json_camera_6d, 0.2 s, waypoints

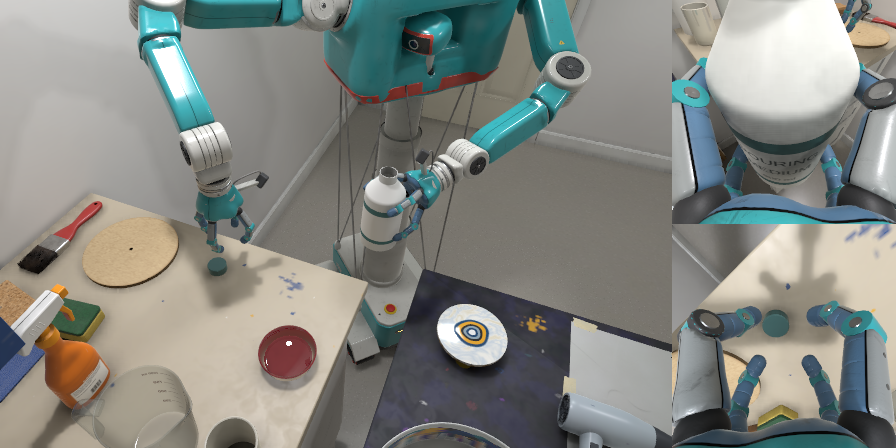R -216 21 894, -1 69 72, -26 69 -67, 54, tips 0 -34 123, 34 0 123, 0 34 123, -34 0 123. L 96 -24 912, -84 53 -15, -51 -85 -13, 102, tips 0 58 123, 58 0 123, 0 -58 124, -58 0 124. Camera 760, 2 -70 -72
{"right": {"position": [-0.216, 0.021, 0.894], "rotation": [0.965, 0.196, -0.172, -0.261, 0.693, -0.672], "gripper": 0.054, "thumb": [0.000, -0.034, 0.123], "index": [0.034, 0.000, 0.123], "middle": [0.000, 0.034, 0.123], "ring": [-0.034, 0.000, 0.123]}, "left": {"position": [0.096, -0.024, 0.912], "rotation": [0.198, 0.031, -0.980, -0.510, -0.850, -0.130], "gripper": 0.102, "thumb": [0.000, 0.058, 0.123], "index": [0.058, 0.000, 0.123], "middle": [0.000, -0.058, 0.124], "ring": [-0.058, 0.000, 0.124]}}

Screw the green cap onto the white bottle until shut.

{"right": {"position": [-0.247, 0.039, 0.906], "rotation": [0.970, 0.183, -0.163, -0.244, 0.694, -0.677], "gripper": 0.054, "thumb": [0.000, -0.034, 0.123], "index": [0.034, 0.000, 0.123], "middle": [0.000, 0.033, 0.123], "ring": [-0.034, 0.000, 0.123]}, "left": {"position": [0.096, -0.025, 0.911], "rotation": [0.198, 0.031, -0.980, -0.510, -0.851, -0.130], "gripper": 0.087, "thumb": [0.000, 0.033, 0.122], "index": [0.019, 0.000, 0.119], "middle": [0.000, -0.018, 0.118], "ring": [-0.018, 0.000, 0.118]}}
